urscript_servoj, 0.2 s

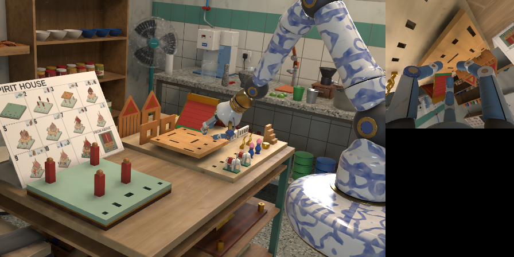R joints 19 33 -3 118 -30 -14 2, 596 -183 113, 64 -15 -75, 76 21 61, 32, tips 0 -24 147, 21 12 146, -21 12 146. Torso joints 592. Base. Camera -60 1024 555, 49 -82 -30, -84 -54 8
servoj([0.3307, 0.5704, -0.0493, 2.0615, -0.5192, -0.2383, 0.0342])
rq_move(197)
set_thumb([0.000, -0.024, 0.147])
set_index([0.021, 0.012, 0.146])
set_middle([-0.021, 0.012, 0.146])
set_torso([0.592])
set_base([0.000, 0.000, 0.0000])

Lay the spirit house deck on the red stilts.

servoj([0.4340, 0.6034, -0.0414, 2.1293, -0.6521, -0.5105, 0.2145])
set_base([0.000, 0.000, -0.0001])
